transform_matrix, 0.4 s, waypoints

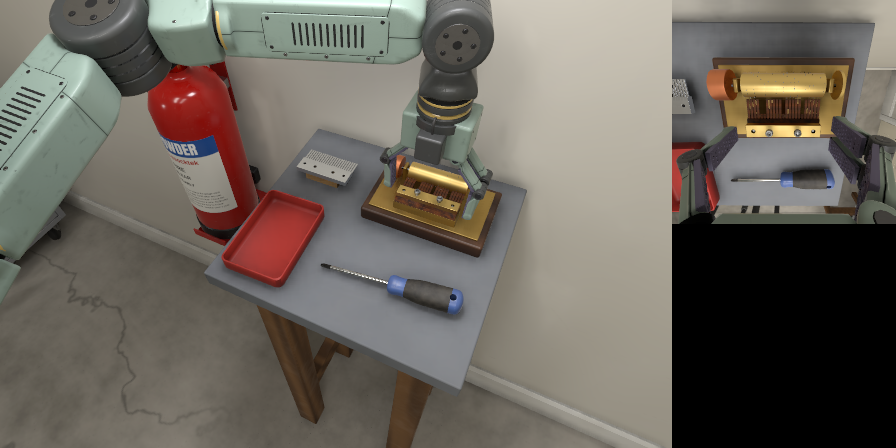R 555 -477 70, 0 0 -100, -39 -92 0, 108. Base. Camera 116 -397 547, 62 8 -78, 7 -100 -5
matrix: 0.920 -0.391 -0.002 0.555 -0.391 -0.920 0.001 -0.477 -0.002 0.000 -1.000 0.070; gripper: 0.108
base: 0.000 0.000 0.000

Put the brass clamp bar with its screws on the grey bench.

matrix: 0.920 -0.391 -0.002 0.555 -0.391 -0.920 0.001 -0.476 -0.002 0.000 -1.000 0.065; gripper: 0.068
